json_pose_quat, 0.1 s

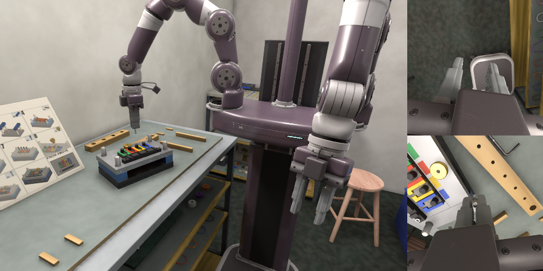R 183 -500 148, -1 0 -100, -57 -82 0, 9. L 424 134 149, 21 -6 -98, -32 -95 -1, 36. Base. Camera 880 113 462, -84 -39 -36, -43 90 3
{"right": {"position": [0.183, -0.500, 0.148], "rotation": [0.001, 0.954, -0.301, -0.003], "gripper": 0.009}, "left": {"position": [0.424, 0.134, 0.149], "rotation": [0.014, 0.981, -0.159, 0.109], "gripper": 0.036}, "base": [0.000, 0.000, 0.000]}

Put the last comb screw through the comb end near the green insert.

{"right": {"position": [0.231, -0.470, 0.151], "rotation": [-0.002, 0.990, -0.143, 0.000], "gripper": 0.000}, "left": {"position": [0.423, 0.134, 0.149], "rotation": [0.015, 0.981, -0.159, 0.109]}}
